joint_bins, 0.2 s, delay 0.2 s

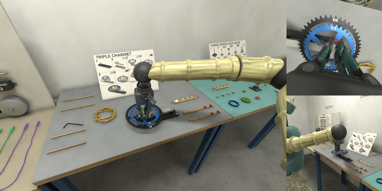R joints 108 29 81 116 -76 -83 68, 600 28 930, 0 0 -100, -28 96 0, 14. Torso joints 520. Base. Camera 137 5 1384, 81 5 -59, 6 -100 0

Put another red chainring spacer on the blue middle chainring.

128 128 128 128 128 128 128 67 128 128 128 128
